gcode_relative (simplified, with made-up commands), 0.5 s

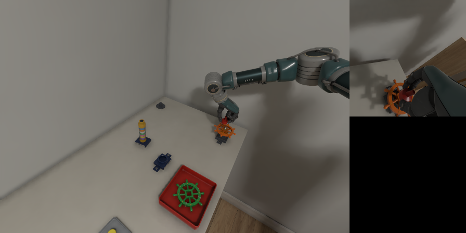R 256 -609 113, 0 -1 -100, -99 -12 0, 22, tips 15 29 124, 23 65 125, 6 66 125, -10 43 56, -22 42 51. Base. Camera 493 10 567, 1 -80 -60, -100 -6 7

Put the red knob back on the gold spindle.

G91 G1 X-9.1 Y8.3 Z-9.4 A0.1 B0.1 C-0.5 S7.1
M100 (thumb) -0.8 -4.1 1.6
M100 (index) 0.9 1.4 0.9
M100 (middle) 0.1 1.9 0.2
